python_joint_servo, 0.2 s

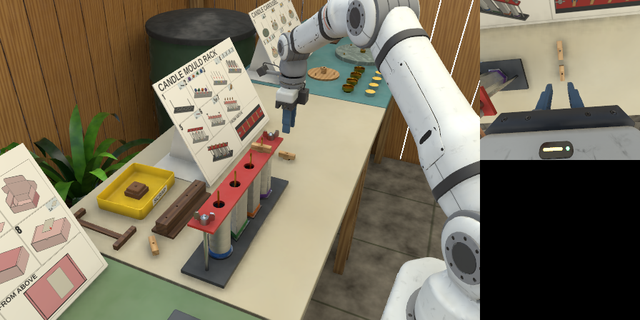R joints 42 54 67 0 59 -48, 562 -460 114, -1 0 -100, 11 -99 -1, 30. Torso joints 545. Base. Camera 150 509 686, 42 -72 -55, -86 -51 1
arm.servo_j([0.741, 0.950, 1.168, -0.003, 1.033, -0.845])
arm.gripper.move(0.030)
torso.move(0.545)
base.move(0.000, 0.000, 0.000)

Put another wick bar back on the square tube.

arm.servo_j([0.745, 1.017, 1.163, -0.004, 0.966, -0.849])
